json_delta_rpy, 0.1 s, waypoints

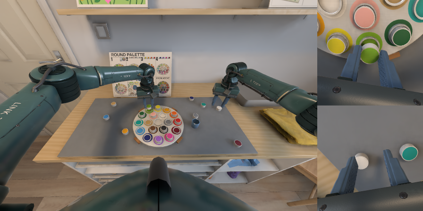R 568 -348 891, -1 1 -100, 31 95 1, 42. L 560 57 887, -1 1 -100, -18 98 1, 28. Base. Head 0 43. Camera 112 0 1308, 73 0 -68, 0 -100 0

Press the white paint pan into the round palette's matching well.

{"right": {"position": {"x": 11.6, "y": -27.3, "z": -12.5}, "rotation": {"roll": -0.3, "pitch": -0.2, "yaw": -1.1}}, "left": {"position": {"x": 0.1, "y": 0.0, "z": -0.1}, "rotation": {"roll": -0.1, "pitch": 0.1, "yaw": 0.0}, "grip": 0.00}, "base": {"forward": -0.2, "left": -0.1, "turn_left": 0.0}, "head": {"pan": -0.2, "tilt": -0.1}}
